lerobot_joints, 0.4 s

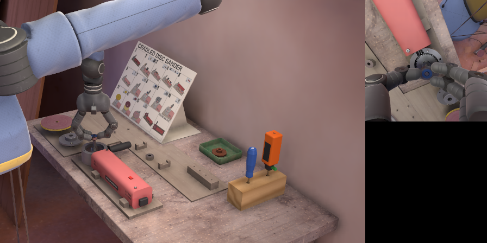R joints 103 13 -119 127 -62 -5 59, 508 21 100, 0 0 -100, -77 64 0, 17, tips 0 -21 158, 15 19 160, -15 18 160. Torso joints 780. Base. Camera -508 -1361 1026, 65 62 -45, 71 -71 5
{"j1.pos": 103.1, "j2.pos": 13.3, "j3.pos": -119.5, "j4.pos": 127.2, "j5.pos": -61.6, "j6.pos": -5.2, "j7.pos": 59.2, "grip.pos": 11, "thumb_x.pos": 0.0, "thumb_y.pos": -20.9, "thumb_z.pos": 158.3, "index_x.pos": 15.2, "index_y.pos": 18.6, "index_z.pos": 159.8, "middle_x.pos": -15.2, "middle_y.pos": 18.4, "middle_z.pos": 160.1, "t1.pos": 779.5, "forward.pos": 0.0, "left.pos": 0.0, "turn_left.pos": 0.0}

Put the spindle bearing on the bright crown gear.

{"j1.pos": 102.1, "j2.pos": 13.2, "j3.pos": -120.0, "j4.pos": 126.7, "j5.pos": -61.4, "j6.pos": -6.2, "j7.pos": 58.7, "grip.pos": 1, "thumb_x.pos": 0.0, "thumb_y.pos": -17.0, "thumb_z.pos": 156.9, "index_x.pos": 15.2, "index_y.pos": 15.0, "index_z.pos": 157.9, "middle_x.pos": -15.2, "middle_y.pos": 14.8, "middle_z.pos": 158.8, "t1.pos": 779.6, "forward.pos": 0.0, "left.pos": 0.1, "turn_left.pos": 0.0}
